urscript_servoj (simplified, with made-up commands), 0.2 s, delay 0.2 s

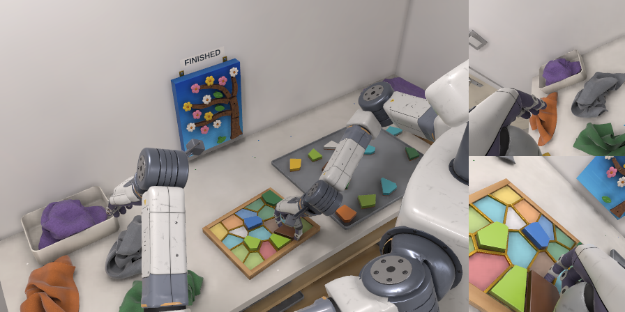R joints 72 33 -112 118 24 -83 114, 454 -102 35, 0 0 -100, 98 -21 0, 34, tips 14 11 124, 15 76 125, 6 45 62, -10 43 56, -22 42 51. L joints 67 53 -40 110 59 -97 40, 565 284 358, 0 0 -100, -100 0 0, 96, tips 15 12 123, 21 -106 124, 4 -106 125, -12 -107 122, -28 -104 102. Torso joints 747. Base. Camera 13 650 1028, 49 -59 -63, -79 -61 -5
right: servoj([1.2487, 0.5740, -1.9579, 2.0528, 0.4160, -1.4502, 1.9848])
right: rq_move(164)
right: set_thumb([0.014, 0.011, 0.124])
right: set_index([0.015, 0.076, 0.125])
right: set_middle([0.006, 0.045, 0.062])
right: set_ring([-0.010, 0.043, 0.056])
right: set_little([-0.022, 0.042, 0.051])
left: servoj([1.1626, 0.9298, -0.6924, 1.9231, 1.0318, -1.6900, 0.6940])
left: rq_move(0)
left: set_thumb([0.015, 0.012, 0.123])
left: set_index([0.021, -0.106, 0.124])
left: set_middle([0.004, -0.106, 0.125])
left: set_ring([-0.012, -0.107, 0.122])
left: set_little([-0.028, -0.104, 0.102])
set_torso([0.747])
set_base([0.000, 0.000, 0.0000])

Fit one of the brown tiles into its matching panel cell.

right: servoj([1.2476, 0.5742, -1.9584, 2.0519, 0.4136, -1.4488, 1.9851])
right: rq_move(141)
right: set_thumb([0.014, 0.005, 0.124])
right: set_index([0.015, 0.084, 0.126])
right: set_middle([0.006, 0.045, 0.065])
right: set_ring([-0.010, 0.042, 0.058])
right: set_little([-0.022, 0.041, 0.053])
